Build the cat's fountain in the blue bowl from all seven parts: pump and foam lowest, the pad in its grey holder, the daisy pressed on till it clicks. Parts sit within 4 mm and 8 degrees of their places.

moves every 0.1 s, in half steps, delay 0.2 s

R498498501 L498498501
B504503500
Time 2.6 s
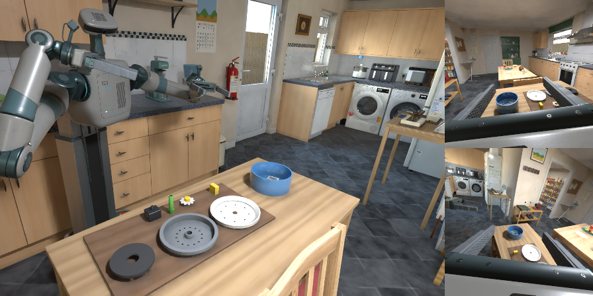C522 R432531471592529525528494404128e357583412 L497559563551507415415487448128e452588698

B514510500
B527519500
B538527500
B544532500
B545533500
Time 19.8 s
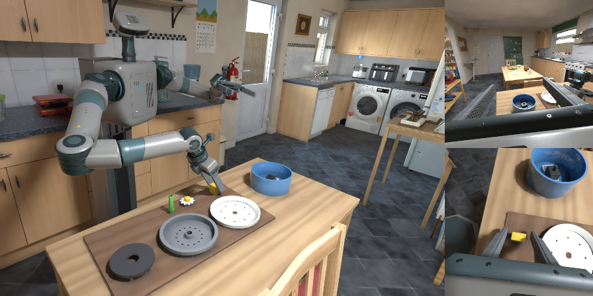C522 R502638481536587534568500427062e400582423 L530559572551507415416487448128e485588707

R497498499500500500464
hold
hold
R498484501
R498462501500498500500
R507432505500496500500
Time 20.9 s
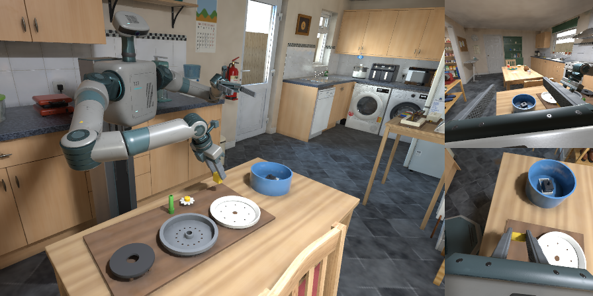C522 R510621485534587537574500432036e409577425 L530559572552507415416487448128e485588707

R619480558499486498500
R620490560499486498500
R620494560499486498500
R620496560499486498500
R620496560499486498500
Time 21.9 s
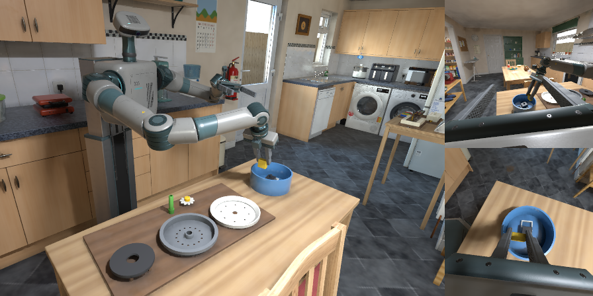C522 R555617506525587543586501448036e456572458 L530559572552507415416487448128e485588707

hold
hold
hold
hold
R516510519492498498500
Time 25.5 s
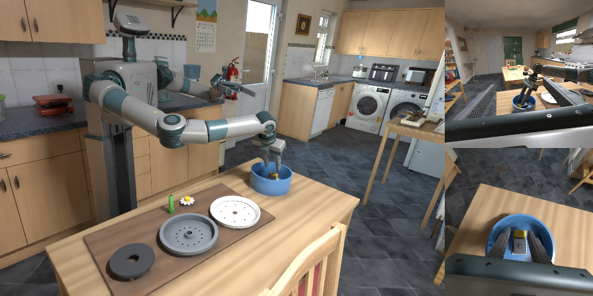C522 R559624509534587536574499432046e455575458 L530559572551507414415487448128e485588707

R389490433501548502500
R386494432501548502500
R388492431501550502500
R385494430501550502500
R385494430501550502500
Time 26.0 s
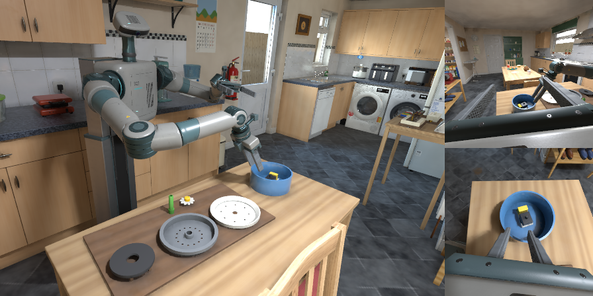C522 R537622495545587523546500411046e434576438 L530559572551507414415487448128e485588707

R385494430501550502500
R387492429501550502500
R387492429499550503500
R387494429499548503500
R387492429499550503500e413484462
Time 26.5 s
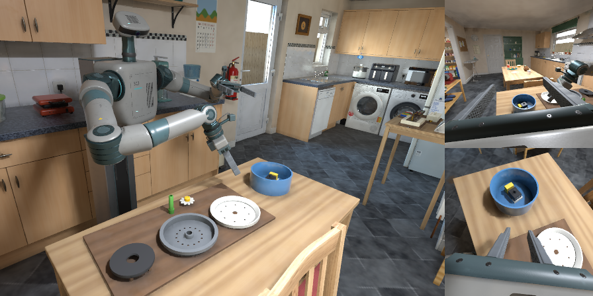C522 R517620483549586508516500401046e414575426 L530559572551507414415487448128e485588707

R384494428501550502500e412484468
R384494428499550503500e413480470
R383494429499550503500
R383492429499550503500
R383492429499550503500
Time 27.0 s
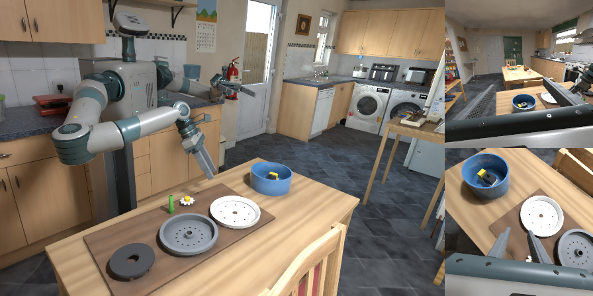C522 R491619467548587490478501402046e395572419 L530559572551507414415487448128e485588707

R383492429499550503500
R385494433499548503500
R388494435501548502500
R403494445500540500500
R423494455498534501500
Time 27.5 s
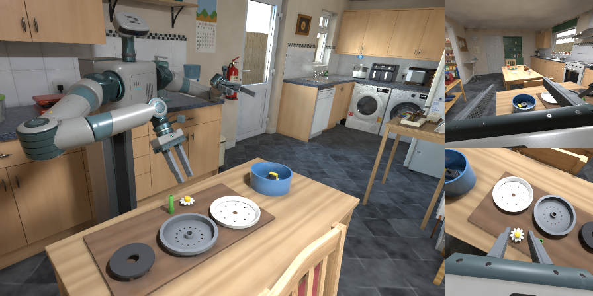C522 R470618455542587476449500414046e376568416 L530559572551507414415487448128e485588707

R452496473
R476496486
R491498496501504502500
hold
hold
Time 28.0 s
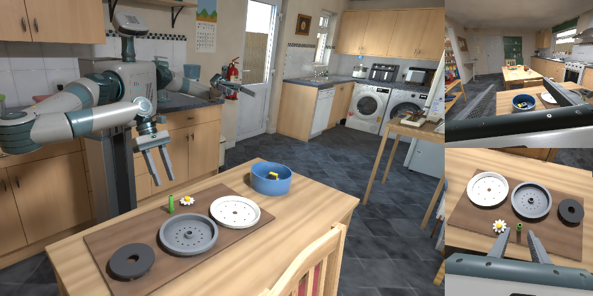C522 R458617448537587468435500424046e367565416 L530559572551507415416487448128e485588707

hold
R510512490500500500503
R523526480
R534546471
R537558469
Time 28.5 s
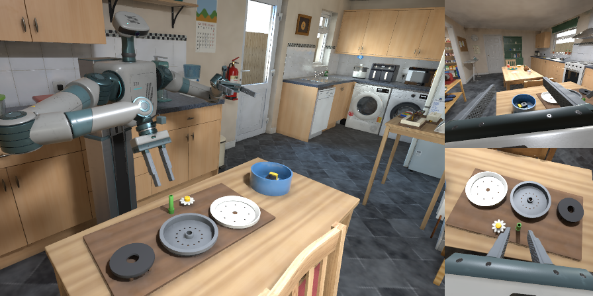C522 R459619446536588468434500425049e368566416 L530559572551507415416487448128e485588707

R531560473e514518504
R519558482
R509550492
R502544499
R498528501
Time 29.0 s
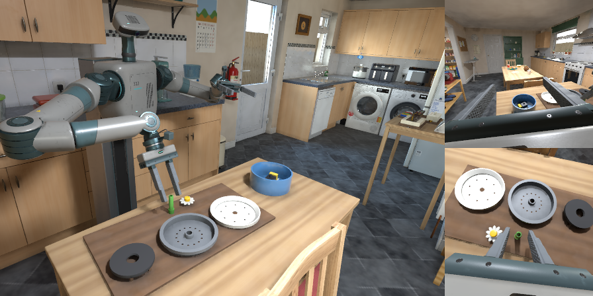C522 R465631441536588468434500425049e369569416 L530559572551507415416487448128e485588707

R498514501
R498504501
hold
hold
hold
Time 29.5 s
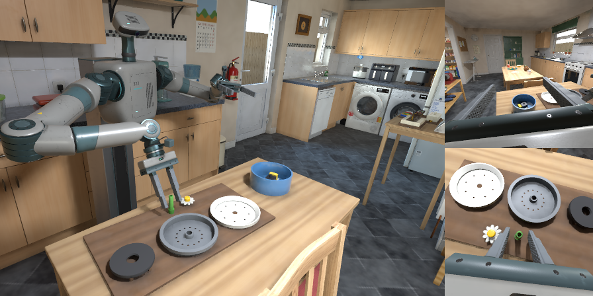C522 R465635441536588468434500425049e369571417 L530559572551507415416487448128e485588707

hold
hold
R499498503
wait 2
R499498503500500500460
R498496501500500500460
R498496501500500500468
hold
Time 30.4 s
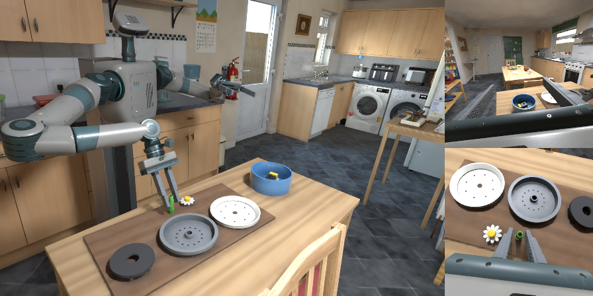C522 R466635442536588468434500425015e370571417 L530559572551507415416487448128e485588707

R498486501
R499462503499498498500
R510436510499494498500
R533418525500488500500
R560420544500482500500
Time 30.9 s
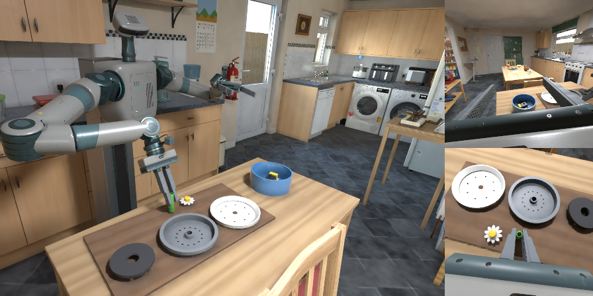C522 R466628442538587469436500424015e370569416 L530559572551507415416487448128e485588707

R587438558498478501500e609504508
R604460571498478501500
R612478578500478500500
R616484581500476500500
R613488580499476498500
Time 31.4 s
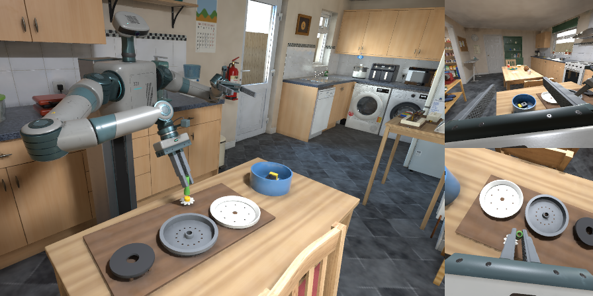C522 R483619453540588474446500416015e390570418 L530559572552507415416487448128e485589707

R613490580499476498500
R614490582501478497500e616508544
R616490581501478497500
R616490581501478497500
R615490579499476498500
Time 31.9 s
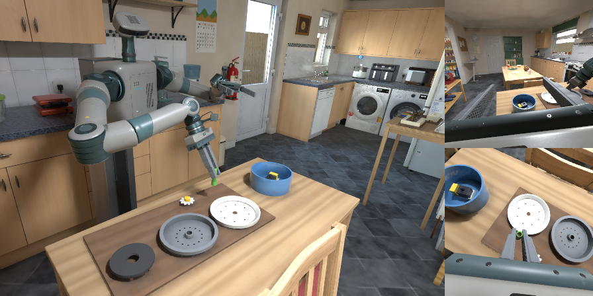C522 R507617469544588481460500408015e415573426 L530559572552507415416487448128e485588707

R613490580500476500500
R613490580500476500500
R613490580501478497500
R612490578501478497500
R611490576501478497500
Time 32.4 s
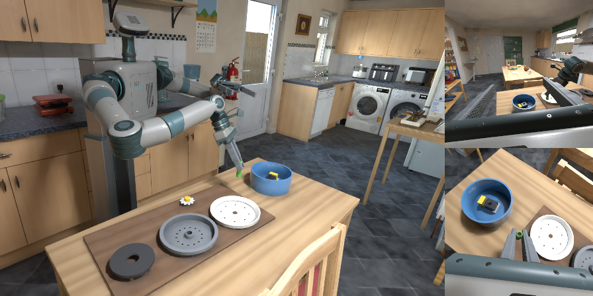C522 R531615485546588488476500403015e436573439 L530559572552507415416487448128e485588707

R599490567501480497500
R582490557501484497500
R554494538501488497500
R528496521
hold
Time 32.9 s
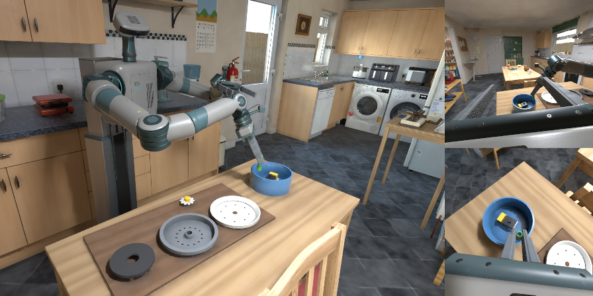C522 R550614498547588494489500401015e451572452 L530559573551507415416487448128e485588707

hold
hold
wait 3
R496498498
R495496496
hold
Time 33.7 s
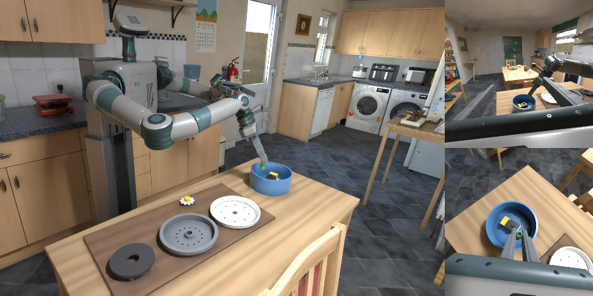C522 R552614499548588495490500401015e451572453 L530559572551507415416487448128e485588707

hold
R497498499
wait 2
R522502510
R544508521
R561522529
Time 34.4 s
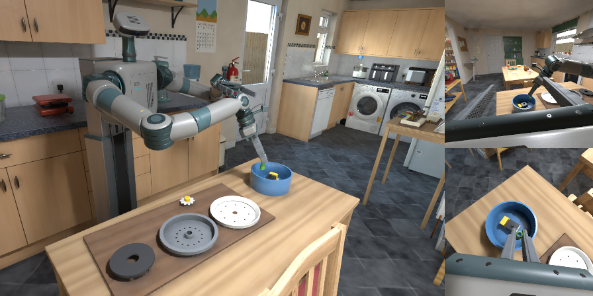C522 R552614499548587495490500401015e452572453 L530559572551507415416487448128e485588707

R561534529
R542538520
R521536509
R505532501499500498500
R497530499
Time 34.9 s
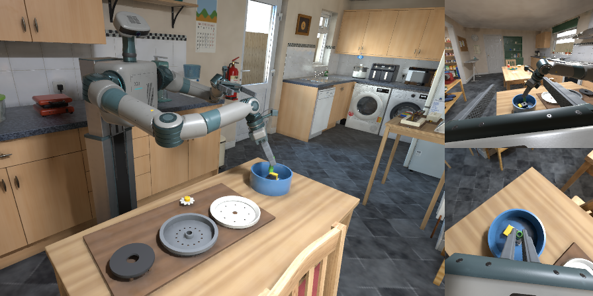C522 R563620504548588495490500401015e458573462 L530559573551507415416487448128e485588707

R497528499
R497526499
hold
R497508499
hold
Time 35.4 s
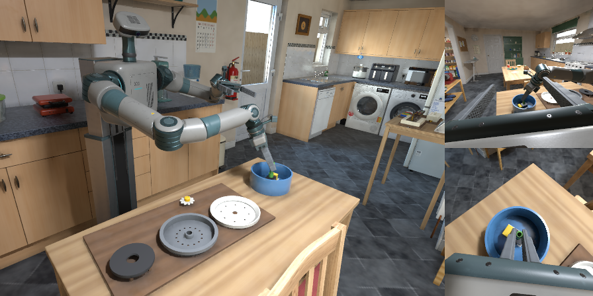C522 R563626504548588495490500401015e458577463 L530559572551507415416487448128e485588707

hold
R497502499500500500540
R497500499500500500540
R497500499500500500538
hold
hold
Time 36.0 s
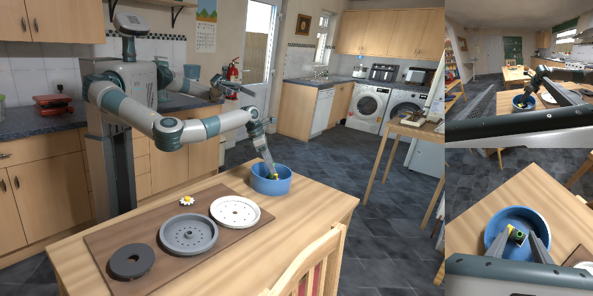C522 R563627504548588495490500401060e458577463 L530559572551507415416487448128e485588707

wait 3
R497482499
R497456499500502500500
R489426488500506500500
R474404471500512500500
R448410447500518500500
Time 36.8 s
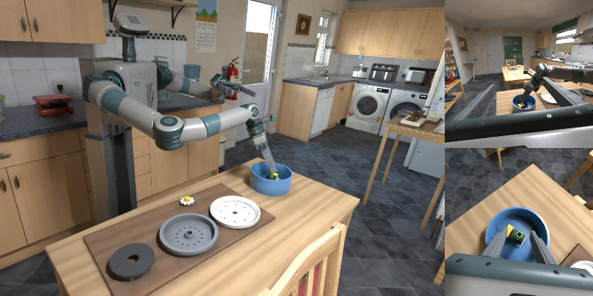C522 R563622504548588494489500401060e458574463 L530559572551507415416487448128e485588707

R424436421500522500500
R407472404500522500500
R399498394499522498500e417504409
R396514392499522498500
R393520391500524500500
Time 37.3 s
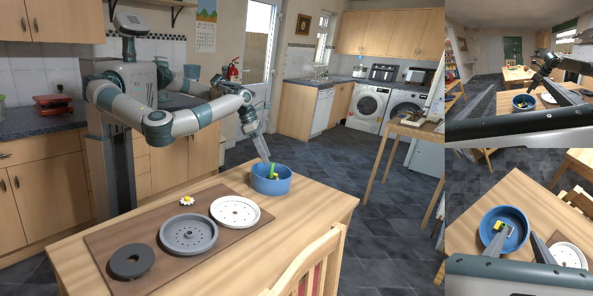C522 R549610489548587488475500403060e449569449 L530559572551507414415487448128e485588707

R392522394500524500500
R394522393500524500500
R394524393500522500500
R393524391500522500500
R393524391500522500500
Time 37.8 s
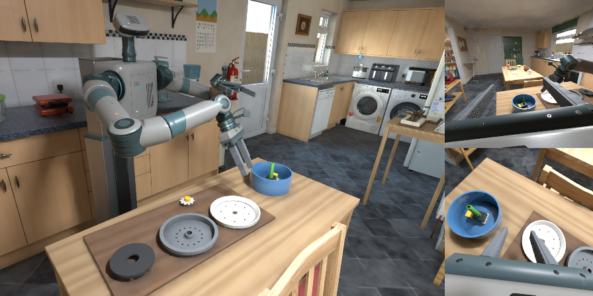C522 R528614467546586480460500408060e428572433 L530559572551507414415487448128e485588707

R394522393500524500500
R395522395500524500500e390496453
R393522396498522501500e387490457
R393522396498522501500
R393522396500522500500
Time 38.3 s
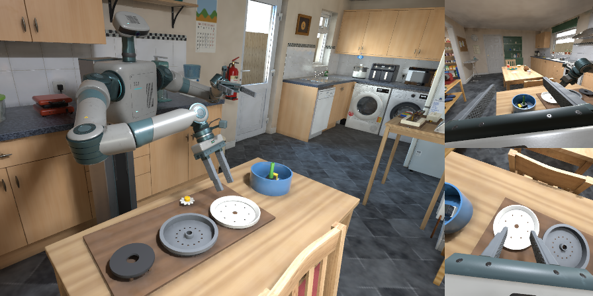C522 R506620446543586473446500416060e404573422 L530559572551507414415487448128e485588707

R395522395500524500500
R396522396500522500500
R406518406500520500500
R423514422500516500500
R447508448500512500500
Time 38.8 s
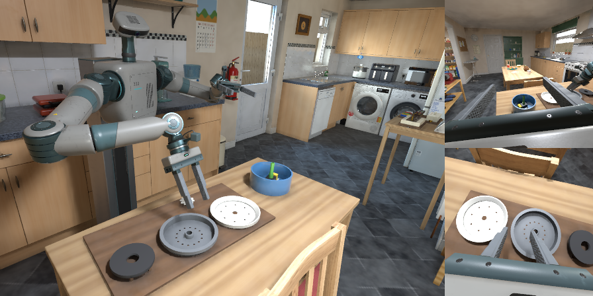C522 R485624425538586466434500425060e380570417 L530559572551507414415487448128e485588707

R470504471
hold
hold
hold
hold
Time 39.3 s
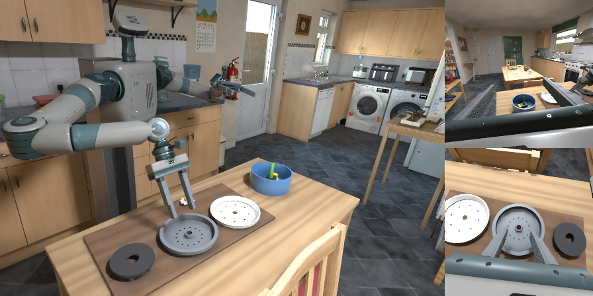C522 R479626418536586464430500429060e373569416 L530559572551507415416487448128e485588707

hold
hold
R500498504
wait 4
R512516489
R524534474
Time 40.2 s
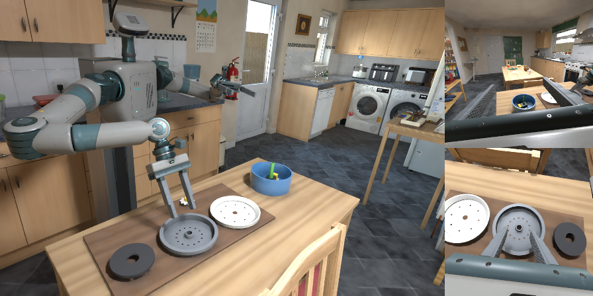C522 R479626418536586464430500429060e373569416 L530559572551507415416487448128e485588707

R533556465
R533564465e526524506
R524564477e524518505
R512554489e514516504
R502536496
